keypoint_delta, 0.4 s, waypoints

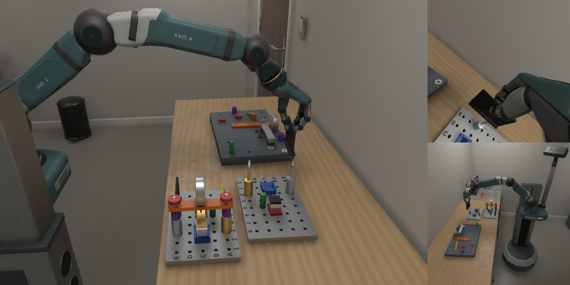R 202 385 825, -1 100 4, 100 1 3, 1, tips 15 38 124, 20 54 125, 3 54 125. Base. Camera 596, -1 46 89, 100 2 0

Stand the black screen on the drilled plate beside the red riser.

R500500501504500499495500499t500515495i500491497m501494497 B400500499
